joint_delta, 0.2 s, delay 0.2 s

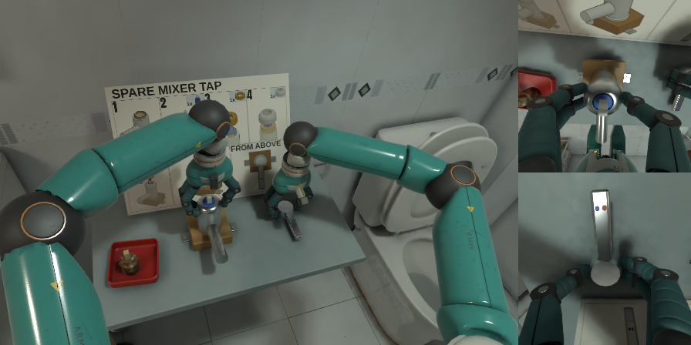R joints 117 61 -78 90 97 -90 -34, 567 -166 858, 0 -1 -100, 1 100 -1, 40, tips 0 -29 145, 12 28 146, -12 29 147. L joints 144 43 -100 77 -61 83 -32, 559 28 948, 2 0 -100, -2 -100 0, 45, tips 0 30 145, 12 -32 146, -12 -31 146. Torso joints 348. Camera 77 139 1583, 63 -28 -73, -32 -94 9

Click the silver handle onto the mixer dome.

R500499501496501500503481t500538482i500471490m500469489 L485496493504495489501485t500464484i500530491m500530491 T499
